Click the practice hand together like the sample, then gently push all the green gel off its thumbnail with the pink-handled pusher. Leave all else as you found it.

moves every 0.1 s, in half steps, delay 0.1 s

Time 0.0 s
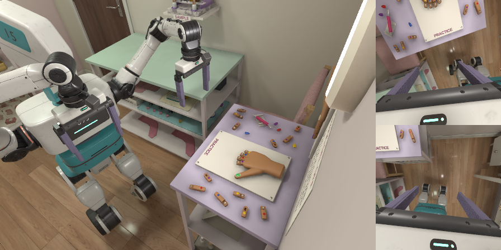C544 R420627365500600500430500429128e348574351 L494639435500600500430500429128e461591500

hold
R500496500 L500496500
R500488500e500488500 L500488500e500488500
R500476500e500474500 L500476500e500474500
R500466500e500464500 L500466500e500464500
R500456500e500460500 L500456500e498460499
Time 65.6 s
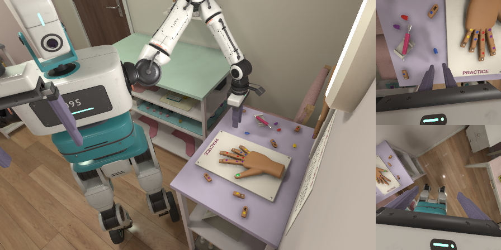C544 R419583323500600500406500467128e348531342 L539675433501600499449499414027e500552465

L543512613503506500500
L537514598503506500500
L530514579
L521512555501502498500
L514510533501502498500
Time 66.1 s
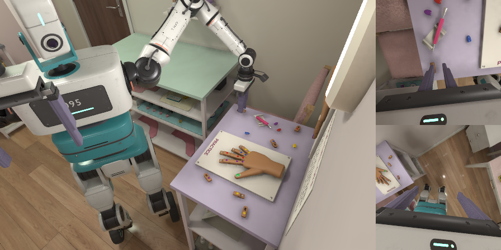C544 R419583323500600500406500467128e348531342 L550678459500600500446500416027e496560475

L507506516
hold
hold
hold
L503512497
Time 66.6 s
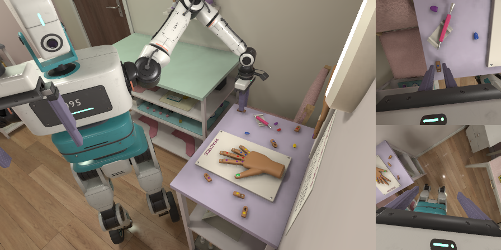C544 R419583323500600500405500467128e348531342 L551679462501600500445500416027e496562476

L505522497500502503500
L505520497
L503512500500500500473
hold
hold
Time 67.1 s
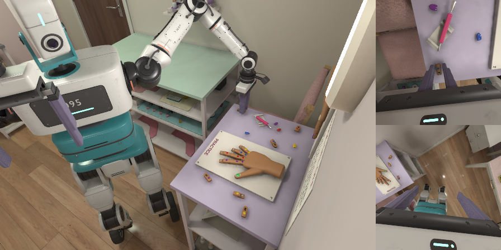C544 R419583323500600500406500467128e348531342 L552683462500600500445500417027e499564476

hold
L500500500
hold
L500498500
L500486500
L497474495
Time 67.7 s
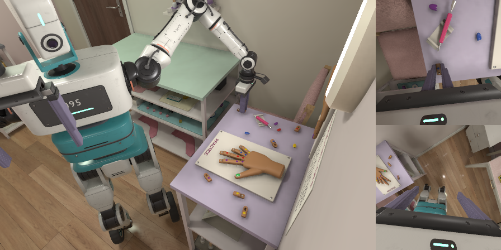C544 R419583323500600500405500467128e348531342 L552683462500600500445500417016e499564476

L488474468500502500500
L478480436500504500500
L469484405500506500500e510466467
L460486384500508500500e520466459
L455490374499508502500e524474457
